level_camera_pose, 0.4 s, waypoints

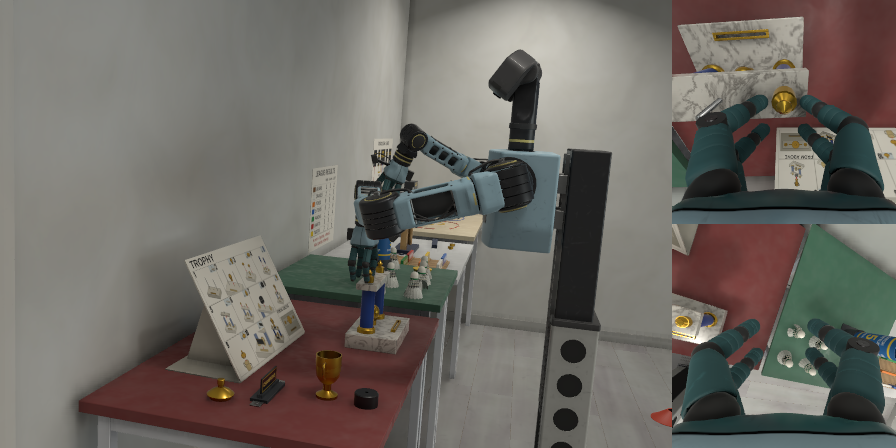R 154 223 2134, -37 91 21, -8 -25 96, 48, tips 19 -32 131, 19 32 131, -19 33 131, -19 -33 131. L 95 393 1814, 0 100 0, -31 0 -95, 32, tips 19 24 131, 19 -24 131, -19 -24 131, -19 25 131. Base. Camera 587, 1 14 99, 100 -6 0
R538556784463591521492475596048t500500500i500500500m500500500r500500500 L524598704500600500469500405032t500500500i500500500m500500500r500500500 B500500500

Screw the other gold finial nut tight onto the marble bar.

R539556784463591521492474596049 L524598704500600500469500405020t500495500i500504500m500508500r500490500
